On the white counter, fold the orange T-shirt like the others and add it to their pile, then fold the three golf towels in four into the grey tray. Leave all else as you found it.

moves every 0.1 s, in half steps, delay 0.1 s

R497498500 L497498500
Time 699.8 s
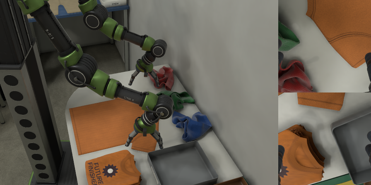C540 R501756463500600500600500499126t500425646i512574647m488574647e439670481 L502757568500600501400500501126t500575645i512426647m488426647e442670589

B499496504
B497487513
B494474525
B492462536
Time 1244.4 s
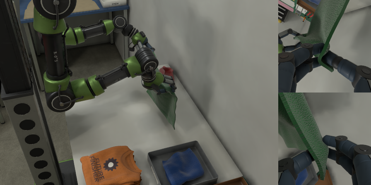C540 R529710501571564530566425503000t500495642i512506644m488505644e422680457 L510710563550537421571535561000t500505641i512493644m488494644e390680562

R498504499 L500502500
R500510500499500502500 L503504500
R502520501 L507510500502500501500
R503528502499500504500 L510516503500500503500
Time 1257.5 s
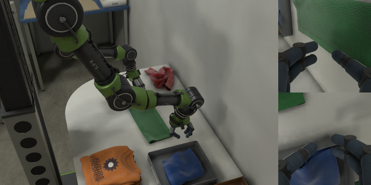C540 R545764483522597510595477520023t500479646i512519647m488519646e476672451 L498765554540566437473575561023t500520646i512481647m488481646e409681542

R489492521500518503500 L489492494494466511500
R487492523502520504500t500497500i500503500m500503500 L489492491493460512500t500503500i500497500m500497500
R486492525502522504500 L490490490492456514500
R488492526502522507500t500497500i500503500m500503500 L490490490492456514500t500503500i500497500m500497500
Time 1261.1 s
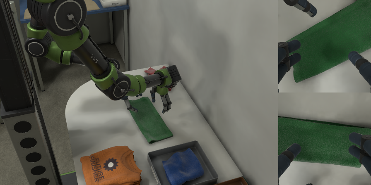C540 R521759529501600497559497419076t500453646i512546647m488546647e470671463 L492759533557581515486528405076t500547646i512455647m488454647e382677541

R485498519499524504500i500503500 L503500480488466496500
R489498514500522503500t500497500i500503500m500503500 L503500480488468496500t500502500i500498500m500498500
R493498510500520503500 L506500479490470497500t500501500
R495498504500518503500 L506498479491470495500t500501500i500498500m500498500
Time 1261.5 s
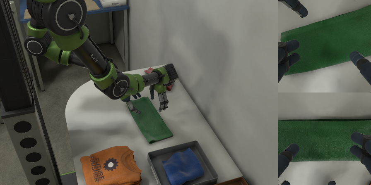C540 R518759533497600496546498411083t500450646i512549647m488549647e469671464 L493759530555581521509519402080t500549646i512452647m488452647e382677544

L505498481492470497500t500501500
L505498481492472497500i500498500
L506498482492474497500t500501500m500499500
L505498484492476497500
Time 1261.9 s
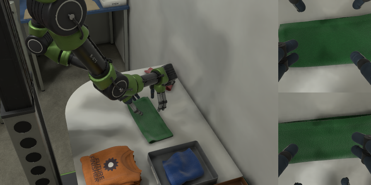C540 R517759534496600497539498408085t500448646i512550647m488550647e469672463 L494759527552581526526514404083t500550646i512451647m488451647e383677546

L504498488492482497500
L503498490494488498500
hold
hold
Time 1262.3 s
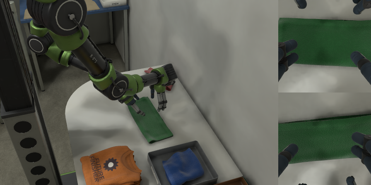C540 R518759534496600497538499408085t500448646i512550647m488550647e468672463 L495759525550582529537510407084t500551646i512450647m488450647e384678548

hold
hold
R498500499 L498502499
R498508499e503508502 L498510499e502510501
R498524499e502526501 L498526499e502526501
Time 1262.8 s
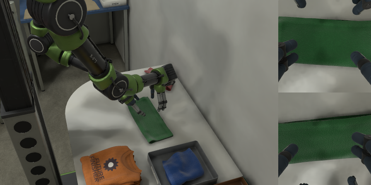C540 R517759534496600497539499408085t500448646i512550647m488550647e468672463 L495759524550582528538509408084t500551646i512450647m488450647e385678548

R498544499e503540502 L498544499e502542501
R498558499e505548504 L498558499e503552500
R498562499e506550505 L498560499e503554500
R498558499e503552502 L498556499e503554500
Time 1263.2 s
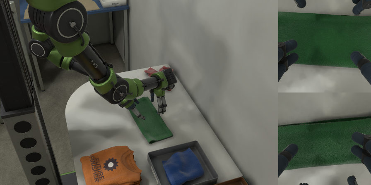C540 R517767534496600497538498408085t500448646i512550647m488550647e469677464 L495767524550582529538509408084t500551646i512450647m488450647e385683548

R498544499e498554499 L498546499e499554502
R498526499e497544498 Le496540502
hold
R498502499
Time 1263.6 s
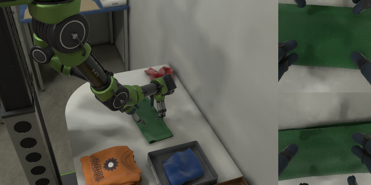C540 R518774534496600497539499408085t500448646i512550647m488550647e469686464 L495774524550582528538509408084t500551646i512450647m488450647e385692548

hold
hold
R498504499 L498504499
R498508499 L498508499
R496514499 L496514499501498498500
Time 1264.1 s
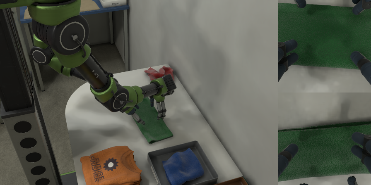C540 R517775534496600497539499408085t500448646i512550647m488550647e469687463 L495774524550582528538509408084t500551646i512450647m488450647e384693548

R496518499 L496518499
R496520499 L496520499
R496520499 L496520499
R497520500500502500500 L496520499
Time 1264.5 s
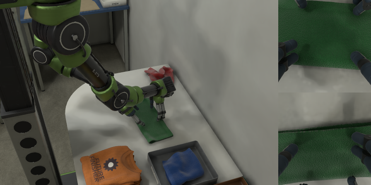C540 R517778534496600497539498408085t500448646i512550647m488550647e469686464 L495777525550581529538509408084t500551646i512450647m488450647e385693548

R496520499 L497518498
R497518500 L497516498
R497514498 L498514499
R497510498
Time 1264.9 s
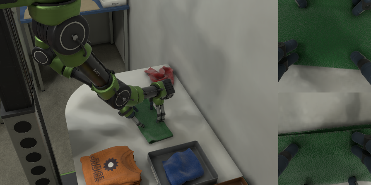C540 R517781534496600497538498407085t500448646i512550647m488550647e471685466 L494780525550581529538509408084t500551646i512450647m488450647e386693548

R497506498 Lt500501500
Rt500500499
L498504499502500501500
hold
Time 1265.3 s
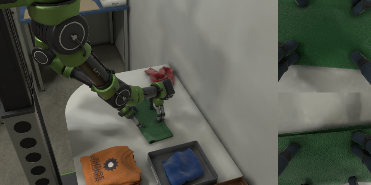C540 R517781534496600497538499407085t500449646i512551647m488551647e471685466 L494781524550581529539509408084t500551646i512450647m488450647e387693547

L497502500
Rm500499500 L497502500t500502500
Rt500499501 L497504500m500499500
L498506499
Ri500499500
L497506500
Lt500503500
hold
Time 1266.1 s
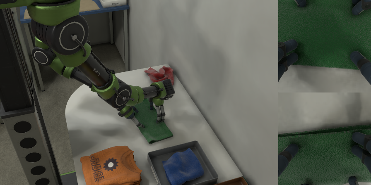C540 R517781534496600497538499407085t500449646i512551646m488551646e471685466 L494781524551581529539509408084t500550646i512450647m488449647e387693547

hold
Rt500504500i500496500m500496500 Lt500497500i500502500m500503500
Rt500513499i500490500m500490500 Lt500489500i500508500m500509500
Rt500522499i500483500m500483500 Lt500480499i500514500m500515500
Rt500520498i500484499m500484499 Lt500481498i500514499m500515499
Ri500487499m500488499 Lt500487498i500511499m500512499
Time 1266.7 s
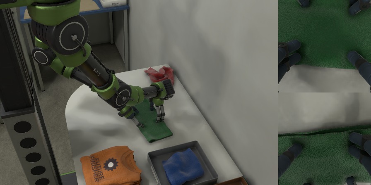C540 R517781534496600497538499407067t500459645i512543646m488543646e471685466 L494781524551581529539509408069t500542645i512457647m488456647e387693547

Rt500507499i500490499m500491499 Lt500492499i500509499m500510499
Ri500493500m500494500 Lt500496500m500508500
Rt500501501i500496501 Lt500498501i500503500
Rt500499501i500499501m500500501 Lt500502501i500499500m500503500
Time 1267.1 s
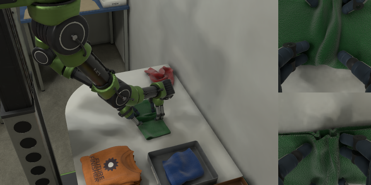C540 R517781534496600497538498407043t500471644i512531645m488531645e471685466 L494781525550581530538510408045t500529644i512468646m488465646e387693547

Rt500492502i500506501m500507501 Lt500508502i500493501m500496501
Rt500485502i500513501m500514501 Lt500516501i500487501m500490501
Rt500483501i500515501m500515501 Lt500517501i500487501m500488501
Rt500484500i500514500m500514500 Lt500516500i500491500m500488500
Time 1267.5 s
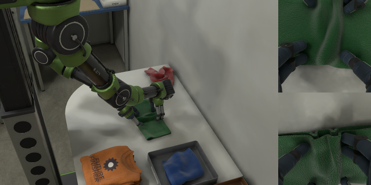C540 R517781534496600497538499407051t500466645i512534646m488534646e471685466 L494781525550581530538510408053t500534645i512464647m488465646e387693547

Rt500488500i500511500m500510500 Lt500512500m500490500
Rt500491500i500508500m500507500 Lt500510500m500493500
Ri500506500m500505500 Lt500508500
Rt500505500i500496500m500497500 Lt500496500i500503500m500503500
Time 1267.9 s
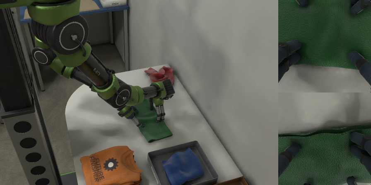C540 R517781534496600497538499407080t500451645i512548646m488548647e471685466 L494781525550581529539509408077t500547645i512455647m488452647e387693547

Rt500521498i500484499m500484499 Lt500481498i500512499m500514499
Rt500534494i500473497m500474497 Lt500468495i500522497m500524498
Rt500536491i500471495m500471495 Lt500466491i500525495m500527496
Rt500525493i500477496m500478496 Lt500477494i500520496m500522496
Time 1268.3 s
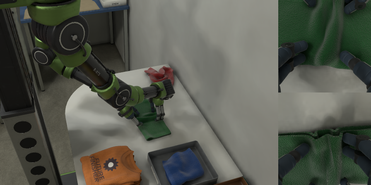C540 R517781534496600497538499407040t500474642i512531645m488531645e471685466 L494781525550581529538509408041t500526643i512470645m488466646e387693547

Rt500511498i500486498m500487498 Lt500491499i500511499m500514498
Rt500500503i500494501m500495501 Lt500502504i500503502m500505501
Rt500498503i500497501m500498501 Lt500504504i500499502
Rt500493504i500503502m500503502 Lt500509504i500494502m500496502
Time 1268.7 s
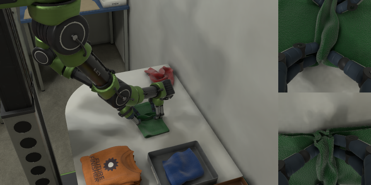C540 R517782534496600497538498407018t500484641i512519644m488520644e471685466 L494782525550581530538510408015t500514641i512483644m488480644e387693547

Rt500483504i500513502m500513502 Lt500518504i500485502m500487503
Rt500477503i500520502m500519502 Lt500524503i500479502m500481503
Rt500479502i500519501m500519501 Lt500521501i500483501m500480502
Rt500482500i500516500m500516500 Lt500517500m500483501
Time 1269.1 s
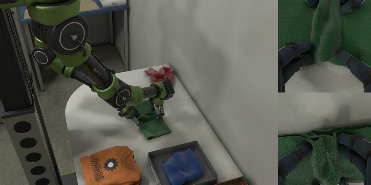C540 R517781534496600497538499407047t500468645i512532646m488532647e471685466 L494781525550581530538510408047t500532645i512467647m488469646e387693547

Rt500487500i500512500m500511499 Lt500513500m500487500
Ri500509500m500508499 Lt500510500i500498500m500491500
Rt500495500
Rt500507500i500495500m500495500 Lt500502500i500501500m500498500
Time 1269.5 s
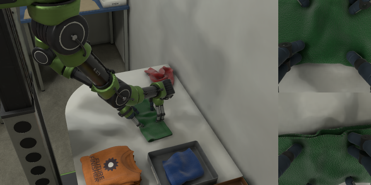C540 R517781534496600497538499407074t500454645i512545646m488545646e471685466 L494781525550581529538509408070t500545645i512461647m488455646e387693547

Rt500522497i500483499m500483499 Lt500490500i500507499m500508500
Rt500534493i500473497m500473497 Lt500478498i500515498m500517499
Rt500534490i500471495m500471495 Lt500468493i500523496m500526497
Rt500522493i500478495m500479495 Lt500469491i500524495m500527495
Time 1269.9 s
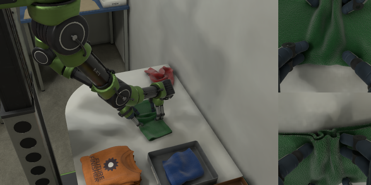C540 R517782534496600497538499407031t500479641i512526644m488527644e471685466 L494781524550581529538509408048t500531644i512470645m488463646e387693547

Rt500508499i500488498m500488498 Lt500482494m500520496
Rt500501503i500495501m500495501 L498502499t500495501i500508500m500510499
Rt500497504i500498502m500499502 Lt500503505i500502502m500502502
Rt500496503i500499501 Lt500504504i500500502m500499502
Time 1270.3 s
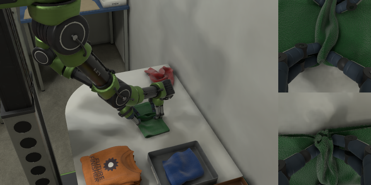C540 R517781534496600497538498407015t500486641i512518645m488519645e471685466 L494782525550581530538510408010t500512640i512486644m488482643e387693547

Rt500493503i500503501m500503501 Lt500508503i500495501m500496502
Rt500487503i500511501m500510501 Lt500515503i500486502m500488503
Rt500483502i500516501m500515501 Lt500520503i500481502m500484503
Rt500484502i500515501m500514501 Lt500518502i500484501m500483502
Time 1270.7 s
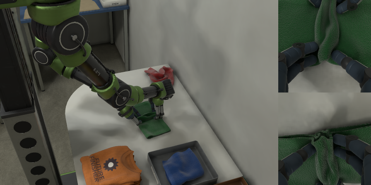C540 R517781534496600497538498407029t500477644i512523646m488524646e471685466 L494781525550581530538510408027t500523644i512478646m488479645e387693547

Rt500486501i500513501m500512500 Lt500514501m500485502
Rt500489501i500510501m500508500 Lt500510500m500488501
Rt500491500m500506500 Lt500508500
hold
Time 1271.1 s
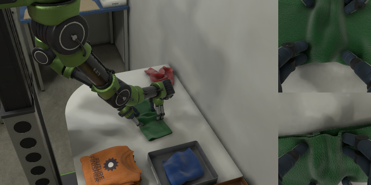C540 R517781534496600497538499407057t500463645i512536646m488537646e471685466 L494781525550581530538510408056t500537645i512466647m488463647e387693547

Rt500504500i500497500m500497500 Lt500502500i500501500m500498500
Rt500517498i500488499m500488499 Lt500490499i500508499m500508499
Rt500529493i500479496m500479496 Lt500478495i500516496m500518497
Rt500534488i500473493m500474493 Lt500467490i500524493m500527494
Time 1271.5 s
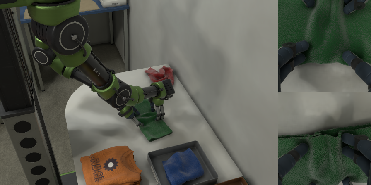C540 R517781534496600497538499407045t500470644i512531646m488532646e471685466 L494781525550581529538509408051t500534644i512469646m488464646e387693547

Rt500523492i500479495m500479495 Lt500472490i500521494m500525494
Rt500509499i500489499m500489499 Lt500486496i500513497m500516497
Rt500501503i500496501m500496501 Lt500499503i500505501m500505501
Rt500498503i500498501m500498501 Lt500503504i500501502m500500502
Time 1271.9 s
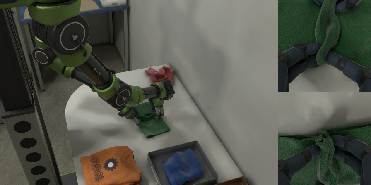C540 R517782534496600496538498407011t500488640i512516644m488517644e471685466 L494782525550581530538510408007t500510638i512486642m488485642e387693547

Rt500498503m500499501 Lt500504504i500500502m500499502
Rt500498502i500499501 L498502499t500504503m500499502
Rt500495502i500502501m500501501 Lt500506502i500497501m500496502
Rt500489502i500508501m500507501 Lt500511502i500490501m500491502
